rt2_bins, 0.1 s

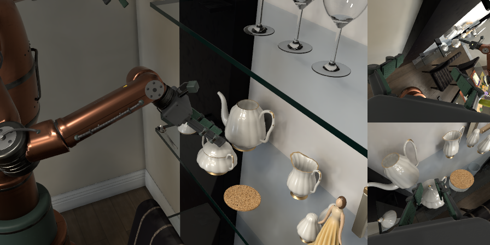R 579 -645 118, 70 -25 -67, -34 -94 0, 40. L 546 58 305, 32 -68 -66, -68 -65 35, 138. Camera 63 -1468 777, 38 75 -54, 89 -45 0

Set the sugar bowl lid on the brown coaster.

0 128 129 128 128 128 128 255 128 128 128 128 128 128 0
